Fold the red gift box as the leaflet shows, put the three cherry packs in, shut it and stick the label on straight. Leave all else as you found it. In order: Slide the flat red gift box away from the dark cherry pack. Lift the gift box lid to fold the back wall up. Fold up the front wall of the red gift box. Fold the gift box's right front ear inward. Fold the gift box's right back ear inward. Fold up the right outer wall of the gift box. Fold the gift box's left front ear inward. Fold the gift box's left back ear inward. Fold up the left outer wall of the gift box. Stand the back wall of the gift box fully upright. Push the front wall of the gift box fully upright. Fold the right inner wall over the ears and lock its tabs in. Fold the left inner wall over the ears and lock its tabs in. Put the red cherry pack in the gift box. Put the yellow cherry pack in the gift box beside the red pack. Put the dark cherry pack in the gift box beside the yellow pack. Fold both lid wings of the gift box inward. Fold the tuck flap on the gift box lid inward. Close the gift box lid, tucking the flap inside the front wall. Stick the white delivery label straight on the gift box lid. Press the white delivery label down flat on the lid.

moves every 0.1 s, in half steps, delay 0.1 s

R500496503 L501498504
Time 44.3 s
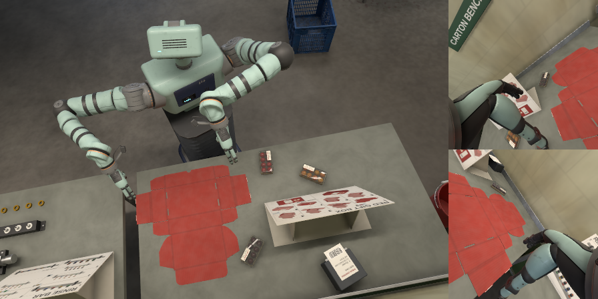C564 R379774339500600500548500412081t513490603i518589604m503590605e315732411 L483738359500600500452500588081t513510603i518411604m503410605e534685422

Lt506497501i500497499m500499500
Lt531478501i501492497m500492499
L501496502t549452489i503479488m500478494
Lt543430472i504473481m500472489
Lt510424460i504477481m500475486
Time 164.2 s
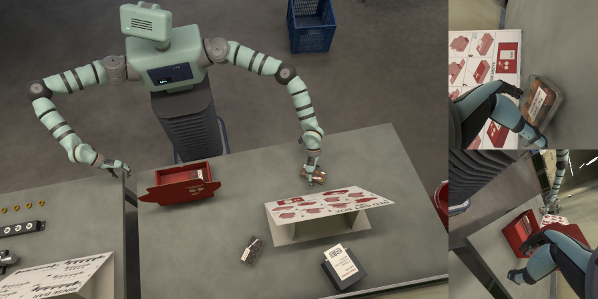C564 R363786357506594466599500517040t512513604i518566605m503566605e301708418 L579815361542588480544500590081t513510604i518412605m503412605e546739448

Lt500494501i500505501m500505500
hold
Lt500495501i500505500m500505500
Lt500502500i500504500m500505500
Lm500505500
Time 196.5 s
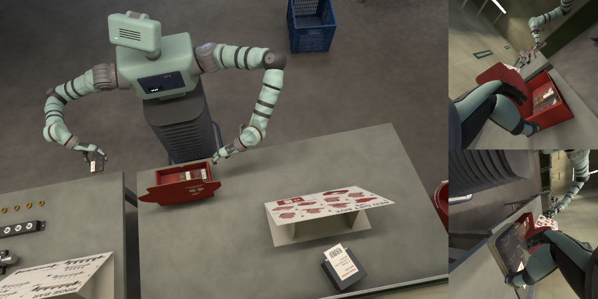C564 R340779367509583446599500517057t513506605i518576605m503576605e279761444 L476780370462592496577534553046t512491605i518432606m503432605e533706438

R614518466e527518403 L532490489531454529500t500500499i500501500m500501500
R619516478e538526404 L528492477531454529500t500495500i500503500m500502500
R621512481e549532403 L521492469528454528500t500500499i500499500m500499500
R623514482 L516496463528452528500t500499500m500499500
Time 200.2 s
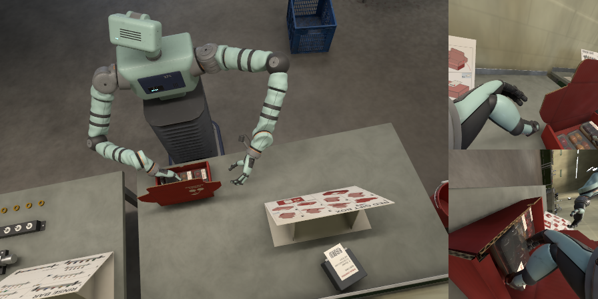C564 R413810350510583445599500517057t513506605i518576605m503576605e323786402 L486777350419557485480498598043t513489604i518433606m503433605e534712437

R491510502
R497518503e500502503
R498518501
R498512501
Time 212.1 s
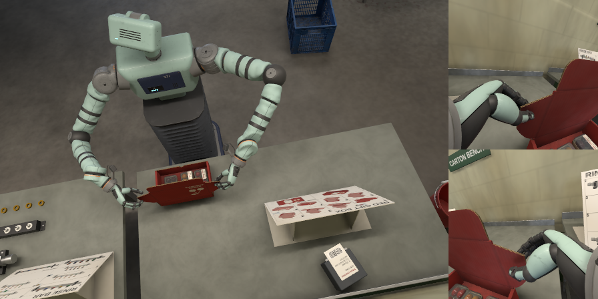C564 R391777327581558512513502401022t513519605i517554605m504554605e309775401 L471777341420557485480498598001t513470605i518457606m504456606e531718428

Rt500505500i500494500m500495500 Lt502484493i498512494m500503497
Rt500505500i500494500m500495500 Li498512495
Rt500506500i500494500m500495500 Lt502484494m500504498
Rt500506500i500494500m500495500 Li502513495
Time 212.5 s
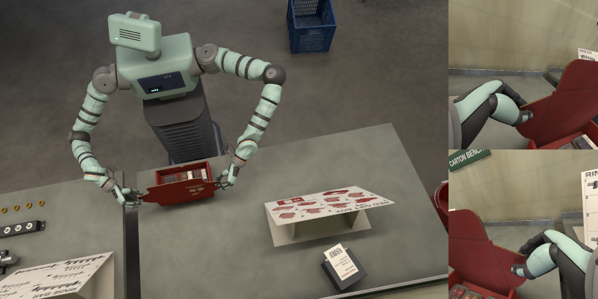C564 R391777327581558512513502401009t513526605i517547606m504547605e309775401 L470777341420557485480498598000t512468604i514458605m503457604e531718428

Rt500506500i500495500m500495500
R501498502500504500500t500506500m500496500 L500498503500498500500
R500498510500512500500t500506500 L495498509500488500500
R500496518500524500500t500505498i500496499m500499499 L490500519502478499500i498510495m501503499
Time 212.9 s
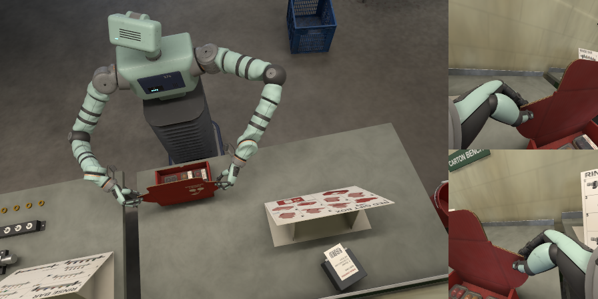C564 R391777327581558510511502401001t513530605i517543606m504543606e308775402 L470777341420557483478498598000t513469604i519459605m503457604e533723431

R503496529501542502500t501511496i500492497m500496498e508532525 L490500529502460499500
R507498533500556503500t503516493i499488495m500493496e528552528 L489498530499442498500
R509498534498562501500e549562522 L483496527497436500500e493586501
R515496534499560498500m500492495e570564515 L473496524497438500500e475578476
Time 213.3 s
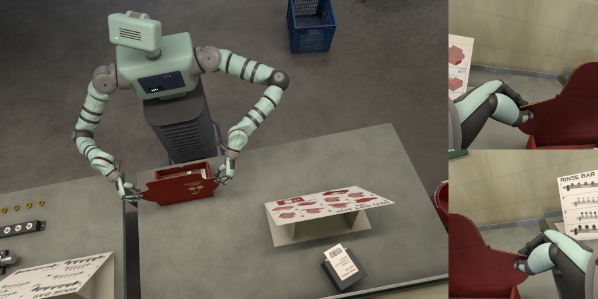C564 R391777333578559478471502404000t510533604i518541605m503545606e312785408 L469777347434559454442498582000t511469604i518460605m504456605e537743438

R522496533499556498500t505514494m501491495e587560509 L465496524497442500500e457596460
R529496533500552500500t506513495e602554504 L461496522497448500500e435614452
R534494529500548500500e609544504 L457496517497454500500e409636456
R536494525498542501500i498487494m500494497 L455496511498458501500e378652468
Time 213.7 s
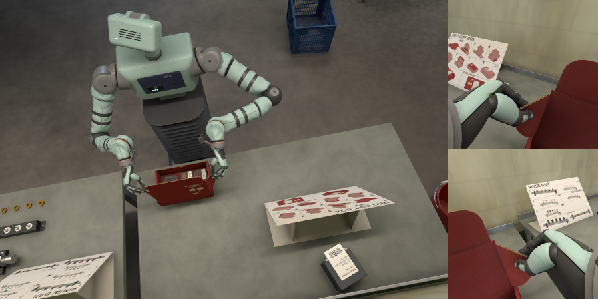C564 R394777338565559452440502420000t512532604i518543606m504543605e332796410 L464777350454559433417499556000t513469604i518459605m504458604e524767430

R538496521498534501500 L457498507500466500500t500483494i499512495m500501500e369632479
R537496516500526500500t502515494m500497498 L458498503499474498500e382592486
R536496509500516500500 L462498498499482498500e409552487
R537498504500508500500 L464500494500490500500e435528486
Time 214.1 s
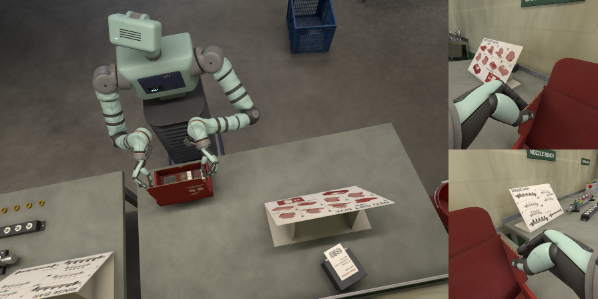C564 R401777341550559437421501439000t518531604i523546607m504542604e350800411 L457776350474559424406500533001t514469604i514455606m504456605e500788427

R530498501t497515495i493482493 L471502493t498484494i503517493m500504497e460516492
R523498502 L481504495500502503500e479508497
Rt495514495m500495498 L485504497t496485494m500508496
hold
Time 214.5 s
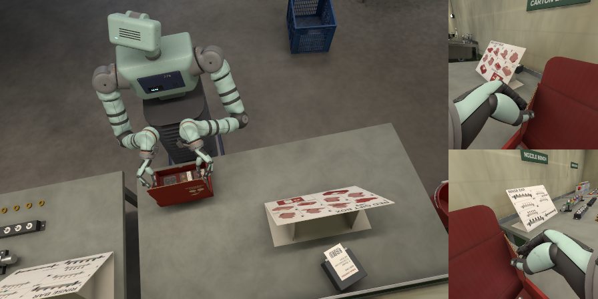C564 R403777341547559435419500441003t518530605i521548607m504543605e353800411 L455776350477559423404501529004t515469604i514451607m504453606e493791426

hold
R501498504t496513496i497485495m500497499 L500504503501508504500t496489496i502517494m501506498
R490498503500490497500t499504499i499495499m500499500 L511504507501510504500t498496499i501505499m500502499e524502517
R480498501500484497500t501499500i500501500m500501500 L519502508501516504500t500501500i500499500m500499500e533502525
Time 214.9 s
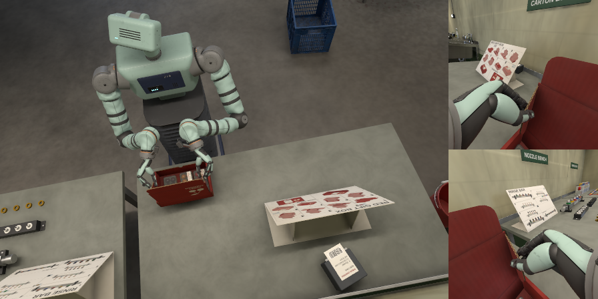C564 R402777341548559435420501441003t517530605i520548607m504543605e351800411 L456776350475559423405500531003t514468604i514452607m504454606e495791428

R473498499499478498500t501498500i500502501m500502500 L525502505501522502500t501502500i500497500m500497500e547496532
R468496495500468500500t501497500i500503501m500503500 L534500503500530500500t501503500i499497500m500496500e563490542
R464496494502460499500t501497500i500504501m500504500 L536498506498538501500t501504500i499493500m500496500e575482550
R460496499500456497500t500494500i500506500m500506500 L537496514500544503500t500506500i498489500m500494500e591466557
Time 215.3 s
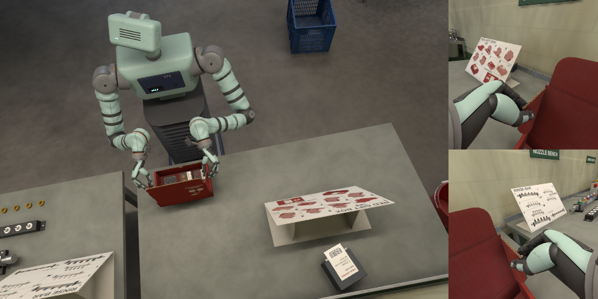C564 R396777340560559446432501426007t517528605i520550608m504546605e333797410 L462777351461559429412499548006t514470604i514452607m503452605e508790436

R457496507499454498500t498490500i499513499m500511500 L538496521500546503500t499511500i500490499m500490500e599446564
R453496512500452500500t496491499i498511498m500511500 L539496525498548501500t499509500i502488499m500491500e598432569
R452498508502450499500t496495499i498507497 L540496524500550500500t499505500i502493498
R450500487502446499500i499501498m500504500 L549498506501556502500i503496499
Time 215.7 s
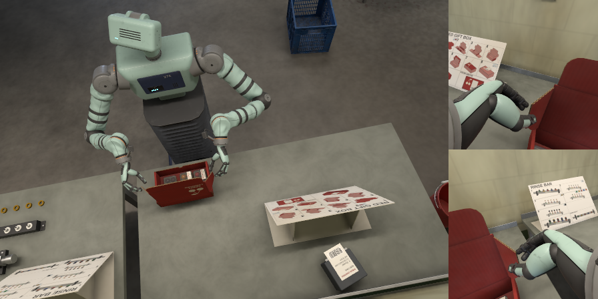C564 R386777342577559474467502406028t514519604i518561606m504558605e307786415 L470777356436559451438498578027t513480604i515440606m503441605e529776451

R453496461502442499500t498500500e427418493 L556496480501558502500i503500499
R479478434499450498500 L542478444500550503500
R508462421499460498500 L519462422498540504500
R514472447499476498500t500501500 L504470445498522501500
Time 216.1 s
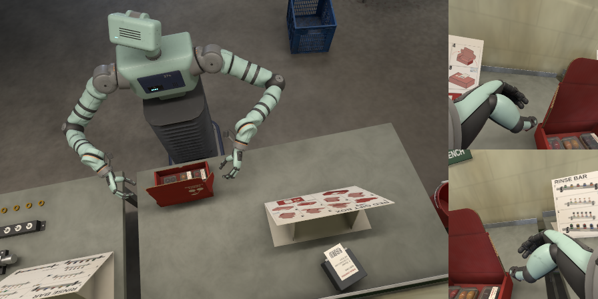C564 R382773331581558505504502400028t513518604i518560605m504559605e300770406 L478773347421558478472498596028t513481604i518440605m503440605e537757446

R507488484
R501494504500500500500 L498494504
R499494508
hold
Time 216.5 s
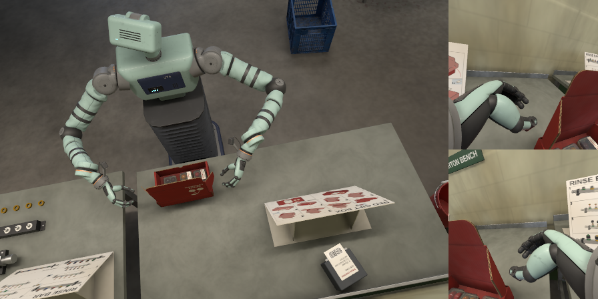C564 R383772329582557507508502400028t513519604i518560605m504559605e301769404 L478772345421558480474498597028t513481604i518440605m503440605e536756444

hold
hold
R500500500
R500500500 L498498501
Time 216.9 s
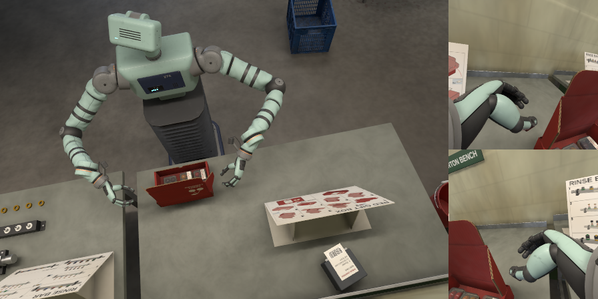C564 R383772328581557507507502400028t513519604i518560605m504559605e301769404 L478772344421558480474498597028t513481604i518440605m503440605e536756444

hold
hold
R517502504497498500500 L478504502
R535510508497494500500 L456512503497498500500
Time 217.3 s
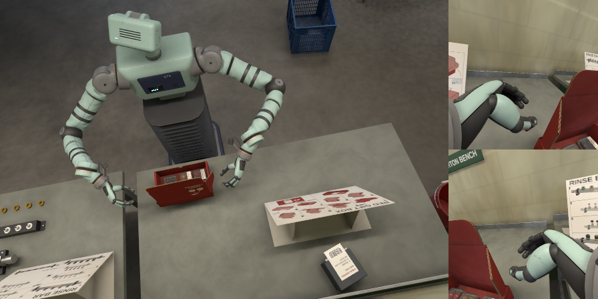C564 R384772328581557507508502400028t513519604i518560605m504559605e302770403 L477772344421558480474498597028t513481604i518440605m503440605e535757443

R547514510 L446518498
R554516512 L444518494
R555518514 L442518493
R554518512 L444518492
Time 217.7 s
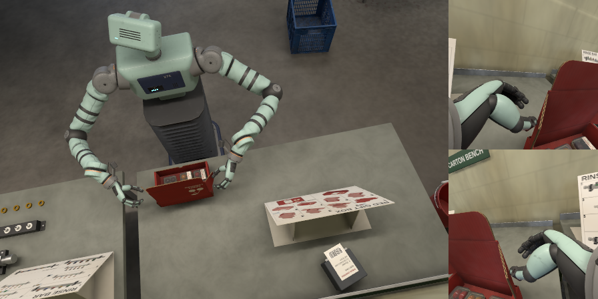C564 R396777330581558509510501401027t512520604i518560605m504559605e308774401 L464777343421558479473499596027t512480604i518440605m503440605e531763438

R553510514 L445510493
R553502514 L445502493t501501501
R544498510t502499501 L452498492
R535498508t502499501 L464498494t502501501
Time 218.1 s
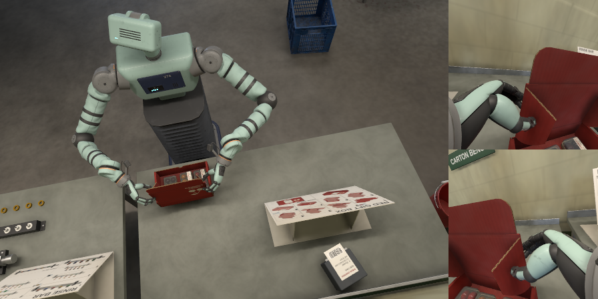C564 R407779332581558509510501401028t511520604i518560605m504559605e315777398 L453779341421558479474499596028t511481605i518440605m503440605e525768432

R521496506 L480498498
Rt503500500 Lt503500500
hold
Lt503499500
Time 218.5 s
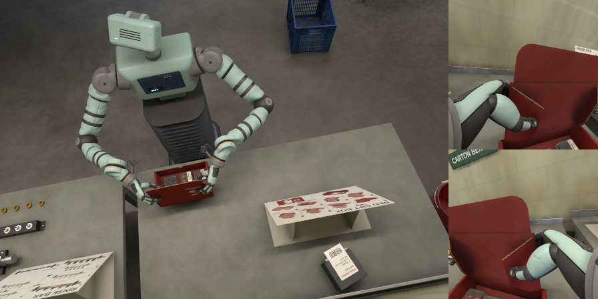C564 R409779333581558509510501401029t512518605i518560605m504560605e317778397 L451779340421558479474499596029t512482605i518440605m503440605e523769431

hold
Rt502505499i499497500 Lt501498500i500502500m500503500
Rt501514497i499492498m500496499 Li500505500m500505500
Rt502520494i499488496m500494498 Lt500498500m500505500
Ri500488497m500493498 Lt500493499i500502500m500501500
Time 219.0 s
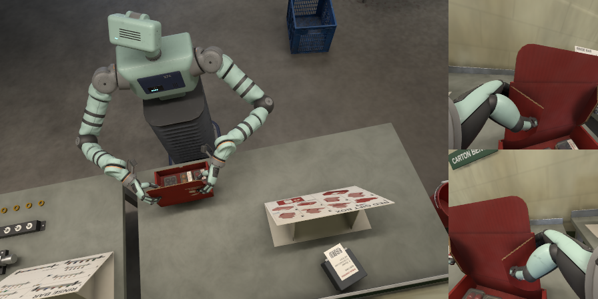C564 R409779333581557509510501401023t513523604i517557605m504559605e317778397 L451779340421558479474499596027t513482605i518443605m503443606e523769431

Rt501513496i500489497m500493498 Lt502482495i499506498m500503498
Rt500507499i500491498m500495499 Lt503472491i499512496m500506497
R500496503t499506499i500491498 L500496503t503474490i499514494m500509496
Rt499507498i500492498m500498500 Lt502482493i500515494m501510496
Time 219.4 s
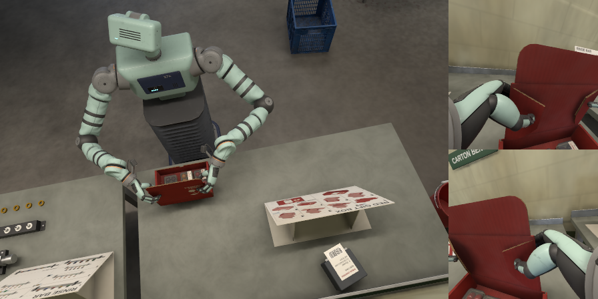C564 R409779333581557509510501401005t514533602i517550603m504551603e317778397 L451779340421558479474499596007t514467601i517448604m503446604e523770431

Rt500510496i500491497m500497499 Lt500493498i500511496m501508498
Rt500511496 Lt500497500i500508498m500505499
Rt500512495i499490496m500496499 Lt500496499
Rt500513495m500495499 Lt500492497i499509497m500506498
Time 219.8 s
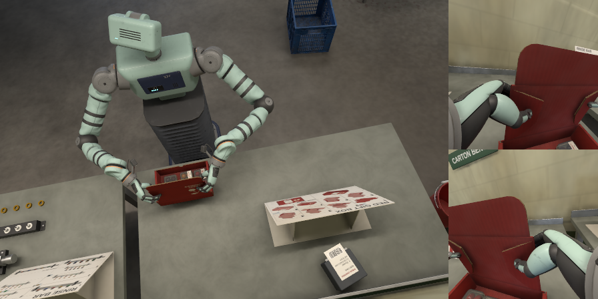C564 R409779333581557509510501401003t513533602i517548604m503550603e317778397 L451779340421558479473499596004t513467602i517451604m503450604e523770431

Rt500514495i499489496 Lt500491497
Rm500495498
Rt501515494i500488496m500494498 Li500509497m500506498
Rt501516493i499487495m501493497 Lt501490497
hold
R500496503t501518492i499486494m501492497 L498496504
R499496506t501519492 Lt501489496i500510496m501507497
L498494504
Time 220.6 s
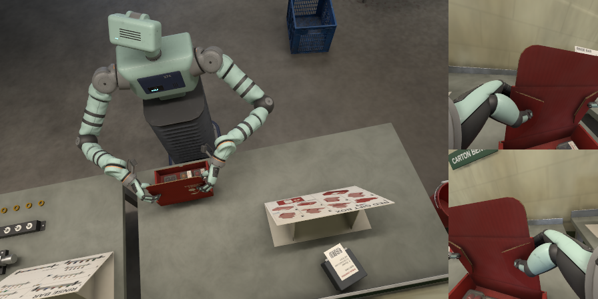C564 R409779333581558509510501401002t513533603i518547604m504549604e317778397 L451779340421558479473499596003t513467603i517452604m503451604e523769431

Rm500492496 Lt501488495i500510496
Lt501485494i499512495m500508496
Lt502483493i499513495m500509496
R502496499t500512496i498492497m500495498 L499496498t501489496i499508497m500505498
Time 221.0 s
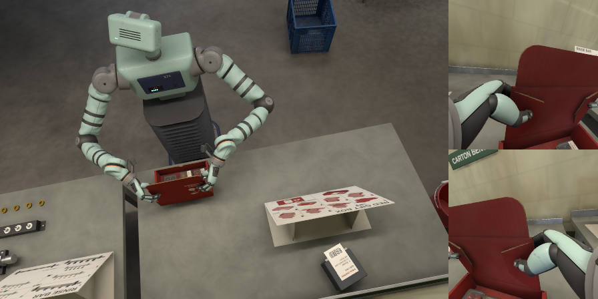C564 R409779333581558509510501401002t513533603i519547604m504549604e317778398 L451779341421558479473499596003t513467603i517453604m504451604e523769431

R503496487t500502500i500499500m500499500 L503498487t500498500i501501500m500501500
R499496483t500499500i500501500m500501500 L509498485t500501500i501499500m500499500
R489498493t500499500i501501500m500502500 L513496497t500501500i501498500m500498500
R473496502t500499499i500502499m500502499 L523496512t500502499i500498499m501497499
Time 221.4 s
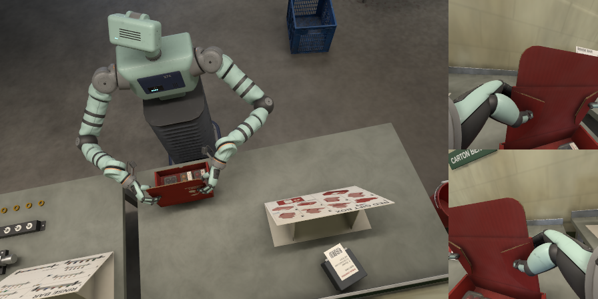C564 R409779331581557509510501401007t513530604i519549605m504550604e317777397 L452779338421558479474499596007t513470604i518450605m503450605e523768430

R456496503t500499499i500502499m500503499 L539498519t500502500i500498500m501497500
R443492500t500492500i500507500m500508500e467494519 L553492521t500508500i500492500m500492500
R433482498t500484500i500515500m500515501 L563482520t500516500i499484500m500485500
R431474495t500480501i499518501m499518502 L568474519t500520500i499480500m499483500
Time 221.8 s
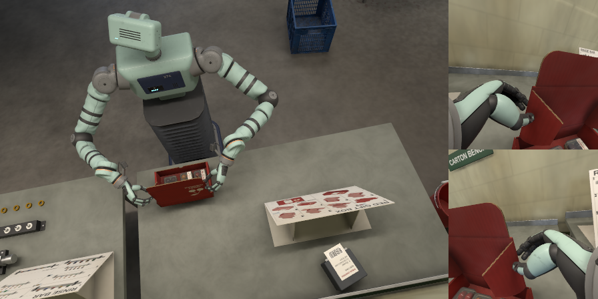C564 R397777330581557509510501401023t513523604i520557605m504559604e309775401 L463777342421558479473499596024t512478604i518442605m504441605e530764437

R431470492t500480501i499519501m499518501 L568470519t500520500i500481500m500482500
R440456503t500481500i499518500m499517500 L552478535t500519501i500483501m500483501
R460422530t500482500i499517500m500518500 L520502574t500519500i500486501m500483500
R485404548491502505500t500485499i499513499m500514500 L491524606496504495500t500514499i500491500m500486500
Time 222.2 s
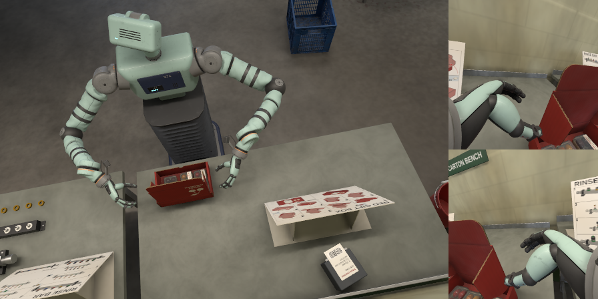C564 R384766331581557509510501400070t513499605i518581606m503581606e299766404 L474775351421558479473499596072t512503605i518418606m504419606e538756449

R511414548477508516500i499508499 L478534609487518487500i500493498
R530440537463514525500t500496499e505478481 L473540590479532478500
R544472518454518530500e530510470 L472544564473540470500
R551492505451518532500e550530464 L473544546469542469500
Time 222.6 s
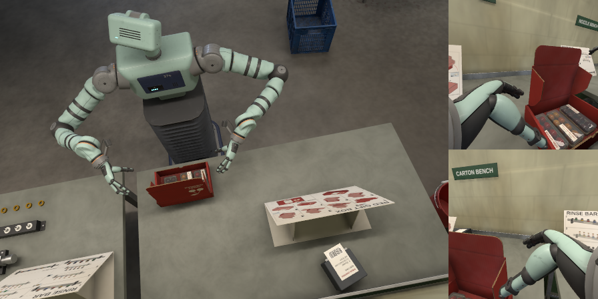C564 R389754339570570485502477403081t512490603i517587605m503589606e299761401 L469784371427567484494517598081t512510603i518414605m504410605e541755462

R554498502450518533500 L473540540468544467500i500497499e503488500
R553496505450520533500 L473538543469544466500e502488496
R552496509449520532500 L472536544469544466500e501496494
R552498509447520533500 L470538545468544467500
